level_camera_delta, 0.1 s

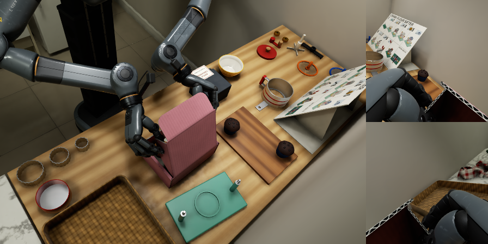R 22 661 357, 75 58 -31, -38 -1 -93, 2, tips 18 35 123, 24 56 126, 6 52 125, -14 60 120. L 166 657 482, 20 58 -79, -97 1 -24, 1, tips 17 -36 123, 24 -55 126, 6 -52 124, -14 -59 120. Base. Camera 819, 11 82 56, 99 -13 0

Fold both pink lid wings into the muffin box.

R497521510501497497498t500507498i499487495m500497498r500500500 L489520503497502501499t501491497i499514495m500503499r500499500 B500500500
